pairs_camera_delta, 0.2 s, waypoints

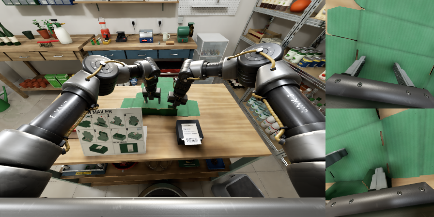R 67 2 709, -19 64 74, 98 17 11, 0. L -69 -48 769, 1 55 83, 100 5 -4, 79. Base. Head 0 49. Camera 1420, 0 -66 -75

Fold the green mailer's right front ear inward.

R: position x=-19 y=+14 z=-8 rotation rx=+0.1 ry=-0.3 rz=+0.3 | L: position x=+0 y=+8 z=+9 rotation rx=-0.2 ry=+0.4 rz=+0.2 | base forward=+0 left=+0 turn_left=+0.0 | head pan=+0.0 tilt=-0.1
